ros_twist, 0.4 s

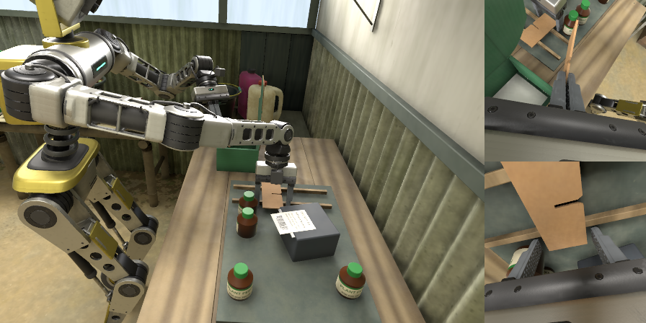R 577 -167 26, -3 -26 -97, 99 -12 0, 77. L 421 47 180, 25 -69 -68, -93 -35 2, 2. Base. Camera 403 -837 581, 10 85 -52, 100 -8 5

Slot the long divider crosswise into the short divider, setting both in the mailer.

right_twist: {linear: {x: 0.000, y: -0.001, z: 0.013}, angular: {x: 0.00, y: 0.00, z: 0.00}}
right_gripper: {position: 0.056}
left_twist: {linear: {x: 0.000, y: 0.000, z: 0.000}, angular: {x: 0.00, y: 0.00, z: 0.00}}
left_gripper: {position: 0.000}
cmd_vel: {linear: {x: 0.000, y: 0.000}, angular: {z: 0.000}}
